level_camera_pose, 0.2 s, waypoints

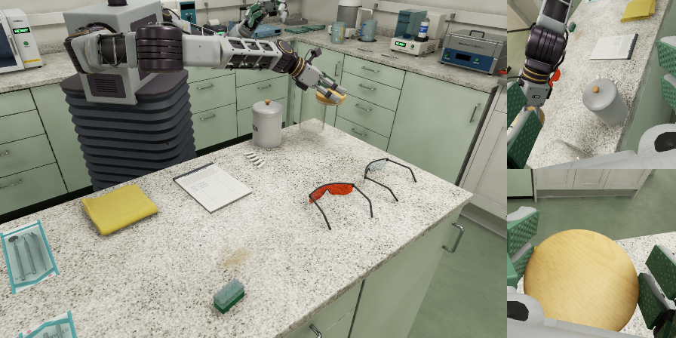R 273 401 1100, 85 52 11, 14 -1 -99, 97. L 39 215 1326, -24 40 -89, -93 18 33, 112. Camera 608, 0 54 84, 100 0 0
R568600525585552511514499401097 L510554582476540411407518533112

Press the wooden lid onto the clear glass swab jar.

R565598538582552522526499403088
